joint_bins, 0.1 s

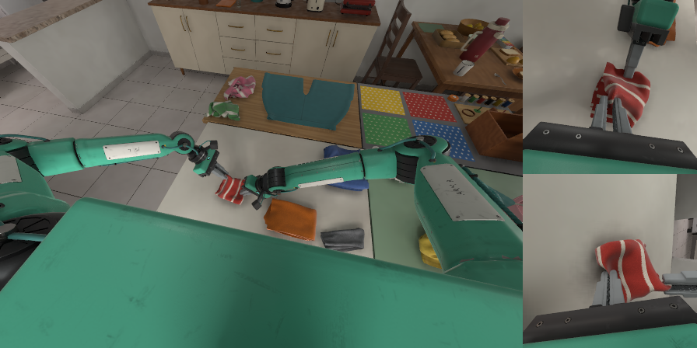R joints 73 11 -117 99 -128 25 108, 423 157 831, 1 65 -76, 0 76 65, 2. L joints 56 67 -86 112 -82 47 121, 460 244 885, 0 -58 -82, -100 1 0, 10. Torso joints 726. Base. Head 12 58. Camera 123 17 1502, 51 11 -85, 21 -98 0

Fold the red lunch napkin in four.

128 128 128 128 128 128 128 0 128 128 128 128 128 128 129 13 128 128 128 128 128 128
